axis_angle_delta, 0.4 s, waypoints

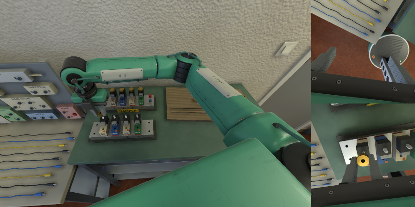R 504 94 141, 0 0 -100, -29 -96 0, 23. L 382 449 289, 0 0 -100, 0 -100 0, 110. Base. Head -20 49. Camera 128 -24 561, 62 -23 -75, -34 -94 0

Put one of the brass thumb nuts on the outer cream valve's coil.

right position: 0.1 0.0 -0.2; rotation: 0.58 -0.04 -0.81 0.2; gripper: 0.0
left position: 0.0 0.0 0.0; rotation: 0.39 -0.92 0.02 0.1
base: 0.0 0.0 0.0
